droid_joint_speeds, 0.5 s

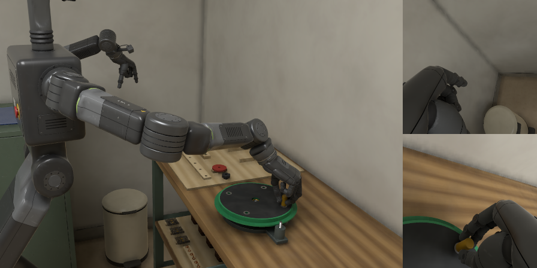R joints 74 67 -86 85 -131 61 -106, 534 -500 80, 3 2 -100, 74 -67 1, 8, tips 14 35 125, 24 59 126, 6 56 125, -10 42 59, -21 40 54. L joints 22 77 -6 123 54 -94 61, 398 435 222, 0 0 -100, -84 -54 0, 72, tips 15 12 123, 16 -106 124, 6 -44 74, -10 -40 66, -21 -39 59. Torso joints 355. Base. Camera -197 -1320 668, 45 82 -35, 88 -48 3

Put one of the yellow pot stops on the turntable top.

[-0.01, 0.00, 0.00, -0.01, 0.00, -0.01, 0.00, 1.00, -0.001, -0.002, 0.001, 0.000, 0.000, 0.000, 0.000, 0.000, 0.000, 0.000, 0.000, 0.000, 0.000, 0.000, 0.000, 0.00, 0.00, 0.00, 0.00, 0.00, 0.00, 0.00, 0.25, 0.000, 0.000, 0.000, 0.000, 0.000, 0.000, 0.000, 0.000, 0.000, 0.000, 0.000, 0.000, 0.000, 0.000, 0.000, 0.000, 0.000, 0.000, 0.000]
